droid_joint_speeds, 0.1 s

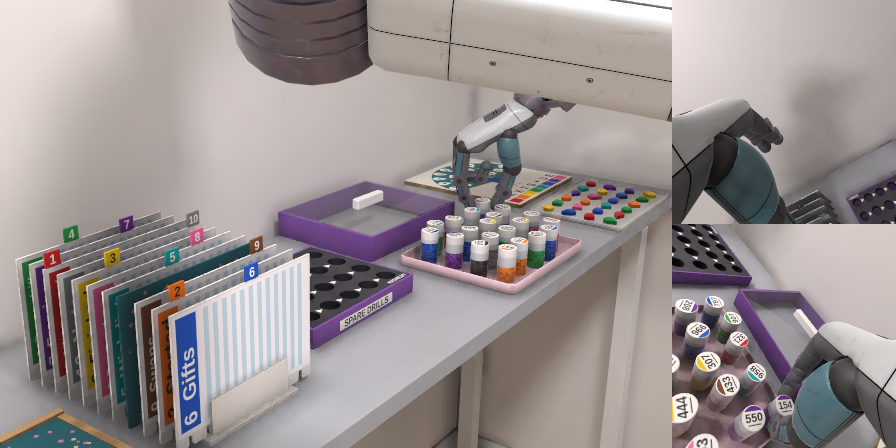R joints 99 68 -83 88 92 -43 -15, 785 -453 857, 0 0 -100, 86 50 0, 10, tips 22 36 153, 23 78 154, 8 54 92. L joints 122 24 -55 85 58 -105 47, 831 66 1325, 0 0 -100, -100 0 0, 119, tips 22 14 152, 30 -130 154, 6 -130 154. Torso joints 429. Camera 145 890 1325, 54 -78 -33, -82 -57 0

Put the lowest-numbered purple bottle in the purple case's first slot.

[0.10, 0.05, 0.08, 0.08, -0.01, -0.17, 0.06, 1.00, 0.000, 0.011, -0.008, 0.000, 0.000, 0.000, 0.000, 0.000, -0.016, 0.00, 0.00, 0.00, 0.01, 0.00, 0.00, 0.00, 0.00, 0.000, 0.000, 0.000, 0.000, 0.000, 0.000, 0.000, 0.000, 0.000, 0.000]
